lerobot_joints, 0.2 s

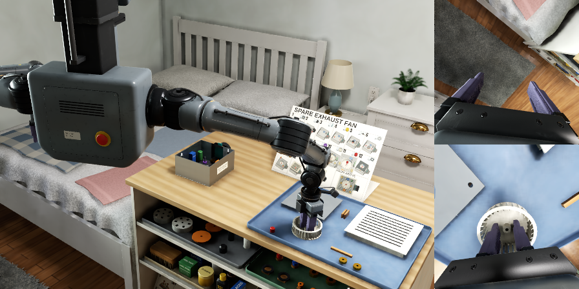R joints 97 105 -130 91 -56 -3 -49, 202 -658 22, 0 0 -100, -82 -57 0, 30. L joints 103 83 -110 128 -84 -3 -46, 331 401 182, 1 0 -100, 0 -100 0, 94. Torso joints 491. Base. Camera -1196 -618 1004, 88 18 -44, 21 -98 2
{"right_j1.pos": 96.5, "right_j2.pos": 105.0, "right_j3.pos": -129.8, "right_j4.pos": 91.2, "right_j5.pos": -56.3, "right_j6.pos": -2.6, "right_j7.pos": -48.9, "right_grip.pos": 32, "left_j1.pos": 103.2, "left_j2.pos": 83.2, "left_j3.pos": -109.6, "left_j4.pos": 128.0, "left_j5.pos": -83.7, "left_j6.pos": -3.0, "left_j7.pos": -45.8, "left_grip.pos": 100, "t1.pos": 491.1, "forward.pos": 0.0, "left.pos": 0.0, "turn_left.pos": 0.0}

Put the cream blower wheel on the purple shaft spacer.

{"right_j1.pos": 96.5, "right_j2.pos": 105.0, "right_j3.pos": -129.9, "right_j4.pos": 91.3, "right_j5.pos": -56.2, "right_j6.pos": -2.6, "right_j7.pos": -48.8, "right_grip.pos": 0, "left_j1.pos": 103.2, "left_j2.pos": 83.2, "left_j3.pos": -109.6, "left_j4.pos": 128.0, "left_j5.pos": -83.7, "left_j6.pos": -3.0, "left_j7.pos": -45.9, "left_grip.pos": 100, "t1.pos": 491.1, "forward.pos": 0.1, "left.pos": -0.2, "turn_left.pos": 0.0}
